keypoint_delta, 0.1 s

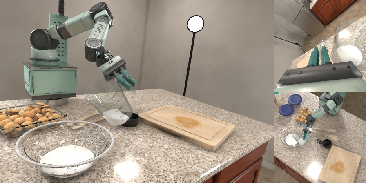R -13 137 678, 73 46 -51, -68 54 -50, 13. Camera 400, 2 23 97, 99 -10 0

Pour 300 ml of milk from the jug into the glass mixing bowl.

R530501516475521480489501492
